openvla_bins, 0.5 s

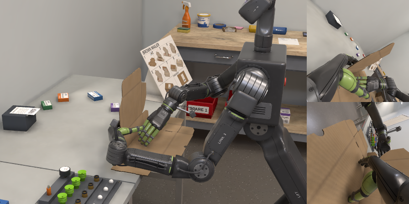R -13 155 1914, -49 76 43, -34 29 -89, 96, tips 11 -14 121, 21 106 124, 4 106 125, -13 107 122, -28 104 102. L -93 92 1746, 61 -30 73, 79 13 -60, 96, tips 15 12 123, 21 -100 126, 4 -106 125, -12 -107 122, -28 -105 102. Base. Camera 1704, 1 -93 -36

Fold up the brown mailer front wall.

128 128 128 128 128 128 239 131 127 128 128 128 128 128 128 128 128 128 128 128 128 128 103 122 137 99 110 68 255 128 128 128 128 131 128 128 128 128 128 128 128 128 128 128 128 128 128
